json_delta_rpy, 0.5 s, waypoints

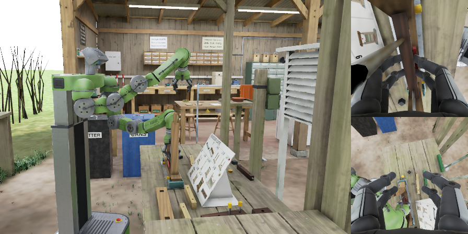R 600 119 1224, -6 56 -82, 100 9 -1, 56, tips 19 -36 146, 18 36 147, -18 36 147, -18 -36 147. L 559 -47 815, 4 1 -100, -100 -9 -4, 17, tips 19 12 146, 18 -21 146, -18 -14 146, -18 19 146. Base. Camera 789 -1690 1364, -12 98 -18, 99 13 1

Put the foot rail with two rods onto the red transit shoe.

{"right": {"position": {"x": -0.2, "y": 0.0, "z": 0.1}, "thumb": {"thumb_x": -0.5, "thumb_y": -0.2, "thumb_z": -0.7}, "index": {"index_x": 0.0, "index_y": 0.1, "index_z": 0.1}, "middle": {"middle_x": 0.0, "middle_y": -0.1, "middle_z": 0.1}, "ring": {"ring_x": 0.0, "ring_y": 0.1, "ring_z": 0.1}}, "left": {"position": {"x": -0.5, "y": -0.5, "z": -8.4}, "grip": 0.02, "thumb": {"thumb_x": -1.1, "thumb_y": -32.4, "thumb_z": -20.5}, "index": {"index_x": 0.0, "index_y": 45.6, "index_z": -28.9}, "middle": {"middle_x": 0.0, "middle_y": 45.0, "middle_z": -33.0}, "ring": {"ring_x": 0.0, "ring_y": -43.0, "ring_z": -26.5}}}
